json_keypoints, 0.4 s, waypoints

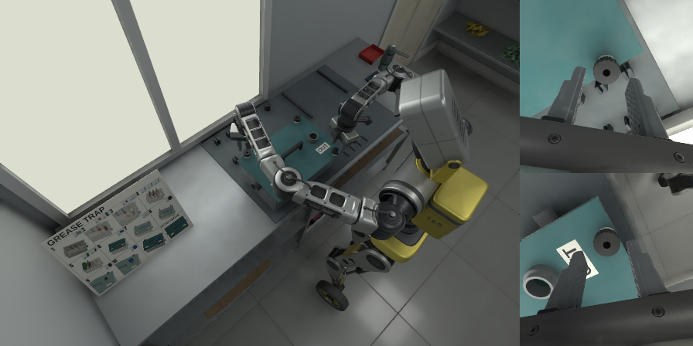R 345 -25 221, 0 0 -100, -93 36 0, 42. L 598 227 221, 0 0 -100, 79 61 0, 42. Base. Camera 90 721 1219, 34 -38 -86, -73 -68 1
{"right": {"points": [344.4, -25.4, 340.6, 373.4, -36.4, 220.7, 316.0, -14.0, 220.6]}, "left": {"points": [598.0, 227.3, 340.9, 622.5, 245.8, 220.8, 573.7, 208.3, 220.9]}, "base": [0.0, 0.0, 0.000]}

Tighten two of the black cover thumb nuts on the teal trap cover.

{"right": {"points": [344.4, -26.1, 308.1, 361.7, -36.9, 188.1, 327.4, -15.1, 188.1]}, "left": {"points": [599.2, 226.4, 309.0, 617.1, 235.3, 188.9, 580.8, 217.2, 189.1]}}
